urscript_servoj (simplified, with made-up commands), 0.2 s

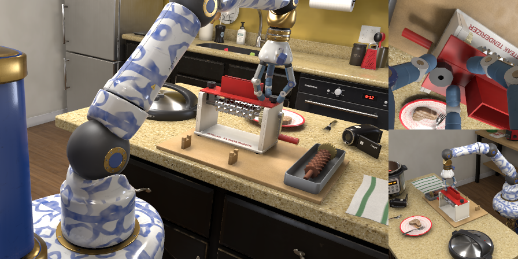R joints 13 33 1 60 -1 87 -102, 588 -118 170, 0 -1 -100, 0 100 -1, 37, tips 0 -29 148, 21 13 146, -22 13 147. Torso joints 494. Base. Camera -429 -481 438, 81 47 -34, 53 -85 8
servoj([0.2258, 0.5782, 0.0148, 1.0437, -0.0135, 1.5165, -1.7809])
rq_move(188)
set_thumb([0.000, -0.029, 0.148])
set_index([0.021, 0.013, 0.146])
set_middle([-0.022, 0.013, 0.147])
set_torso([0.494])
set_base([0.000, 0.000, 0.0000])

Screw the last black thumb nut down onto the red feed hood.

servoj([0.2609, 0.5783, 0.0059, 1.0444, -0.0071, 1.5174, -1.8213])
rq_move(191)
set_thumb([0.000, -0.026, 0.146])
set_index([0.023, 0.013, 0.147])
set_middle([-0.023, 0.012, 0.146])
set_base([0.000, 0.000, 0.0012])
